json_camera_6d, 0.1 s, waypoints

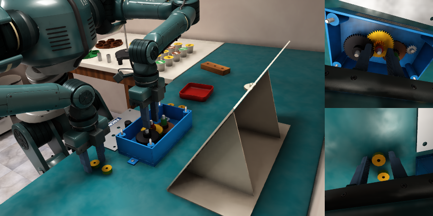R -183 147 733, 6 87 49, 55 -44 71, 40. L -34 37 795, 7 87 48, 54 -44 72, 31. Base. Camera 487, -7 -87 -49
{"right": {"position": [-0.183, 0.147, 0.733], "rotation": [-0.836, -0.226, 0.500, 0.546, -0.444, 0.710], "gripper": 0.040}, "left": {"position": [-0.034, 0.037, 0.795], "rotation": [-0.836, -0.215, 0.504, 0.544, -0.439, 0.715], "gripper": 0.031}, "base": [0.000, 0.000, 0.000]}

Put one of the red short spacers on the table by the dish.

{"right": {"position": [-0.183, 0.147, 0.732], "rotation": [-0.836, -0.226, 0.499, 0.545, -0.445, 0.711], "gripper": 0.040}, "left": {"position": [-0.033, 0.043, 0.799], "rotation": [-0.840, -0.213, 0.499, 0.538, -0.442, 0.717], "gripper": 0.031}, "base": [0.000, 0.000, 0.000]}
